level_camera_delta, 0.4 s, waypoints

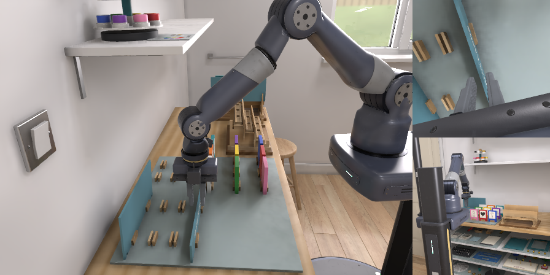R -37 492 697, 0 100 -1, 100 0 -8, 19. Base. Camera 581, -1 40 91, 100 2 0

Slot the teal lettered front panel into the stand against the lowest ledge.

R500528500 B500500500
